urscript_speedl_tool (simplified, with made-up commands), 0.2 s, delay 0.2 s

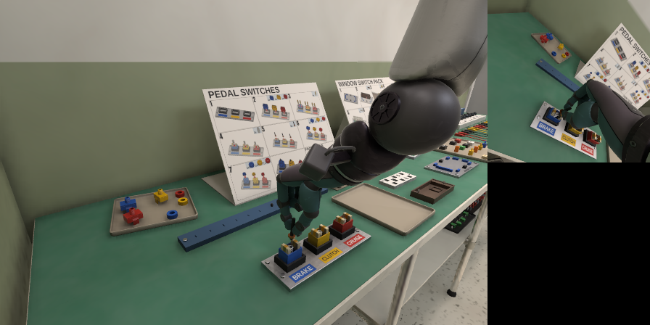R 81 248 356, -4 100 7, -57 -8 82, 0, tips 15 38 124, 17 55 125, 6 44 67, -10 41 60, -21 40 54. Base. Camera 330, 0 36 93, 100 0 0

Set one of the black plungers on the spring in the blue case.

speedl(in_tool([0.003, 0.000, 0.005, 0.00, 0.00, 0.00]), a=5)
rq_move(255)
set_thumb([0.000, 0.000, 0.000])
set_index([0.000, 0.000, 0.000])
set_middle([0.000, 0.000, 0.000])
set_ring([0.000, 0.000, 0.000])
set_little([0.000, 0.000, 0.000])
set_base([0.000, 0.000, 0.00])
